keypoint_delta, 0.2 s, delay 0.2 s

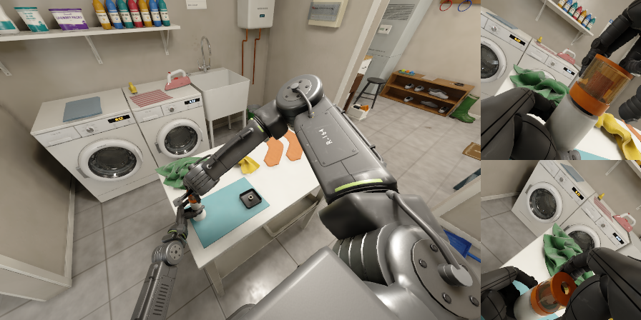R -165 506 355, 1 100 2, -61 -1 79, 51, tips 13 7 105, 20 71 106, 6 70 105, -9 34 55, -18 33 50. L -164 585 365, 68 25 69, 71 2 -70, 25, tips 13 -19 104, 20 -55 105, 6 -58 105, -9 -36 47, -18 -35 43. Base. Head -33 43. Camera 663, 0 69 73, 100 0 0

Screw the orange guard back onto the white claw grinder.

R506499502514502544470500454t500500500i500500500r500499501l501500500 L501500500489500511510500490t498489498i499504499m500504499r500500500l500500500 B500500500 E501500
